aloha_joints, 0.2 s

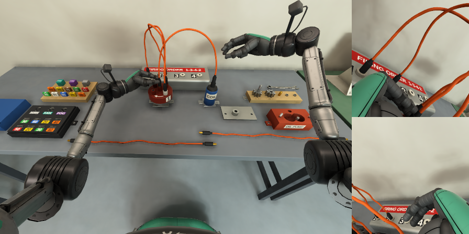R joints 51 24 -7 70 77 -71 20, 646 -171 256, -5 88 -47, 100 7 4, 24, tips 15 27 124, 24 66 126, 6 66 125, -10 40 66, -22 39 60. L joints 39 12 -5 58 95 -54 1, 656 104 130, 3 -99 -13, -100 -2 -3, 7, tips 14 -31 125, 17 -52 126, 4 -53 126, -10 -43 56, -22 -42 51. Torso joints 305. Base. Camera 110 2 498, 66 2 -75, 3 -100 0
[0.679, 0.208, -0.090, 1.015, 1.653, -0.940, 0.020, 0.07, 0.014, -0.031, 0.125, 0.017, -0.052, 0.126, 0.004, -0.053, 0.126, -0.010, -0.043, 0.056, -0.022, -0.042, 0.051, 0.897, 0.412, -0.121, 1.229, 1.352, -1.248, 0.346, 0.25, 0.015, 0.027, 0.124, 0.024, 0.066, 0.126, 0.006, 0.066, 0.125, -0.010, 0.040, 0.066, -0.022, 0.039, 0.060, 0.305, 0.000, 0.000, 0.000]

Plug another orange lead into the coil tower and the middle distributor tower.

[0.674, 0.199, -0.078, 1.006, 1.667, -0.950, -0.040, 0.00, 0.022, -0.078, 0.100, 0.016, -0.026, 0.113, 0.004, -0.030, 0.111, -0.010, -0.043, 0.056, -0.022, -0.042, 0.051, 0.897, 0.412, -0.121, 1.229, 1.352, -1.248, 0.347, 0.24, 0.015, 0.027, 0.124, 0.024, 0.066, 0.126, 0.006, 0.066, 0.125, -0.010, 0.040, 0.066, -0.022, 0.039, 0.060, 0.305, 0.000, 0.000, 0.000]
